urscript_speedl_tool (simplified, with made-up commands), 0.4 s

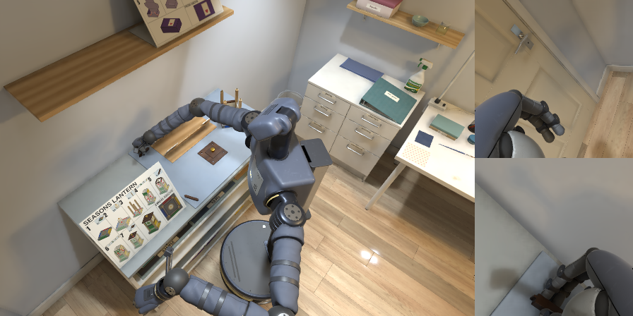R -497 1390 1079, 0 100 0, -86 0 52, 7, tips 16 35 124, 23 57 126, 6 57 125, -10 40 61, -21 40 56. L -241 1097 234, 0 100 0, 98 0 20, 25, tips 15 -27 124, 24 -67 125, 7 -67 125, -10 -41 66, -22 -39 59. Base. Camera 1415, 3 79 61, 100 -4 0

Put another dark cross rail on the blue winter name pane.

right: speedl(in_tool([0.001, 0.000, -0.021, 0.00, 0.00, 0.00]), a=5)
right: rq_move(255)
right: set_thumb([0.000, 0.000, 0.000])
right: set_index([0.000, 0.000, 0.000])
right: set_middle([0.000, 0.000, 0.000])
right: set_ring([0.000, 0.003, -0.007])
right: set_little([-0.001, 0.000, -0.007])
left: speedl(in_tool([0.000, 0.000, 0.000, 0.00, 0.00, 0.00]), a=5)
left: rq_move(188)
left: set_thumb([0.000, 0.000, 0.000])
left: set_index([0.000, 0.000, 0.000])
left: set_middle([0.000, 0.000, 0.000])
left: set_ring([0.000, 0.000, 0.000])
left: set_little([0.000, 0.000, 0.000])
set_base([0.000, 0.000, 0.000])
